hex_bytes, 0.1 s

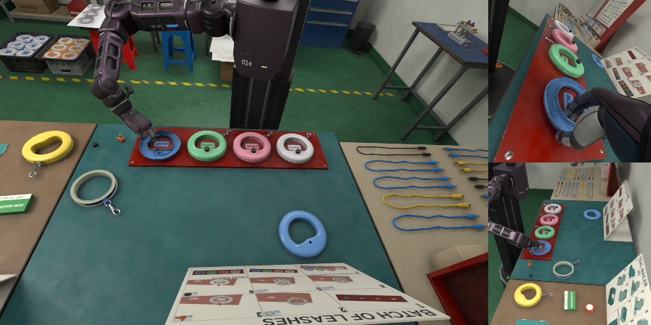R -288 618 596, 3 100 0, 90 -3 -43, 24, tips 14 21 105, 20 58 106, 6 57 105, -9 36 47, -18 35 43. Base. Camera 648, 8 77 63, 100 -10 0

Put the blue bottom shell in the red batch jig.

800800800800800800E397F47E380F7FF810803800800800800800800800800800800800800
